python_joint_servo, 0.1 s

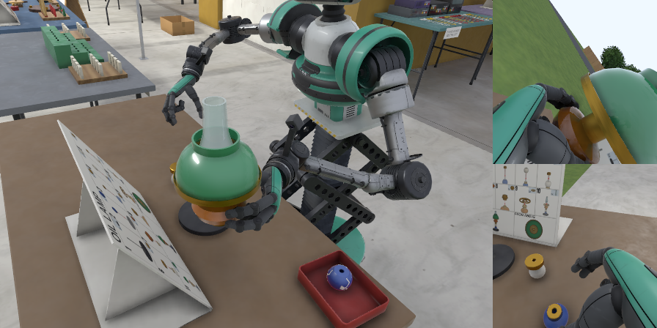R joints 73 67 -73 123 68 -39 61, 485 -86 136, -10 58 -81, 99 17 0, 79, tips 15 -1 125, 24 94 126, 6 94 126, -10 40 66, -22 39 59. L joints 3 37 9 121 148 53 -23, 563 456 244, 100 0 5, 0 -100 4, 80, tips 13 3 125, 23 -91 126, 5 -93 125, -8 -30 78, -22 -42 51. Torso joints 202. Base. Camera 726 886 618, -35 -76 -55, -92 39 5
right.servo_j([1.270, 1.173, -1.277, 2.147, 1.195, -0.681, 1.067])
right.gripper.move(0.079)
right.move_thumb(0.015, -0.001, 0.125)
right.move_index(0.024, 0.094, 0.126)
right.move_middle(0.006, 0.094, 0.126)
right.move_ring(-0.010, 0.040, 0.066)
right.move_little(-0.022, 0.039, 0.059)
left.servo_j([0.044, 0.647, 0.151, 2.107, 2.576, 0.920, -0.407])
left.gripper.move(0.080)
left.move_thumb(0.013, 0.003, 0.125)
left.move_index(0.023, -0.091, 0.126)
left.move_middle(0.005, -0.093, 0.125)
left.move_ring(-0.008, -0.030, 0.078)
left.move_little(-0.022, -0.042, 0.051)
torso.move(0.202)
base.move(0.000, 0.000, 0.000)

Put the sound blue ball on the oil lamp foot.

right.servo_j([1.183, 1.147, -1.312, 2.104, 1.087, -0.598, 1.080])
right.move_thumb(0.015, 0.000, 0.125)
right.move_index(0.024, 0.093, 0.125)
left.servo_j([0.043, 0.647, 0.152, 2.110, 2.576, 0.921, -0.407])
left.gripper.move(0.065)
left.move_thumb(0.019, -0.044, 0.122)
left.move_index(0.022, -0.069, 0.125)
left.move_middle(0.006, -0.070, 0.122)
left.move_ring(-0.009, -0.031, 0.080)
left.move_little(-0.022, -0.042, 0.050)
